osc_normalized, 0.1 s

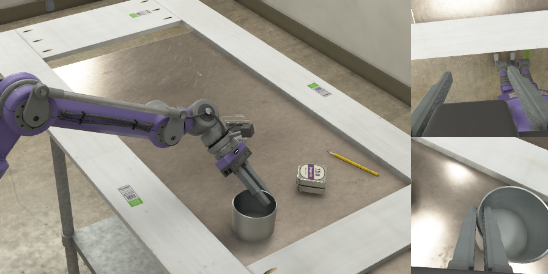R 636 -377 55, 31 -70 -65, -91 -42 2, 8. L 408 270 348, 0 0 -100, 0 -100 0, 80. Camera -163 -1271 1068, 47 67 -58, 83 -56 2

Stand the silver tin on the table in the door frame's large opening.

[0.000, 0.000, 0.000, 0.000, 0.000, 0.000, 0.40, 0.000, 0.000, 0.000, 0.000, 0.000, 0.000, -1.00]
